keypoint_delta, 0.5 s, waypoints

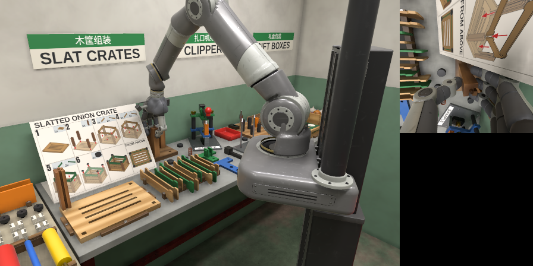R -203 431 1191, -11 98 14, -64 -18 74, 22, tips 0 -20 174, 30 17 176, 0 25 178, -30 17 176. Base. Camera 570, 0 34 94, 100 0 0

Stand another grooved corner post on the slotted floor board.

R500491500491497510510503488t500509496i500499500m500484496r500499500 B500500500
